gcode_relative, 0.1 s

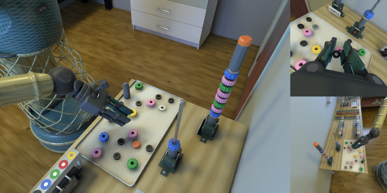R 723 -201 97, 72 26 -64, 34 -94 0, 23. Camera 995 -513 663, -33 57 -75, 87 49 -2

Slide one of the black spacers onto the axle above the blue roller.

G91 G1 X11.0 Y-3.1 Z19.7 A0.0 B0.0 C0.3 S14.8
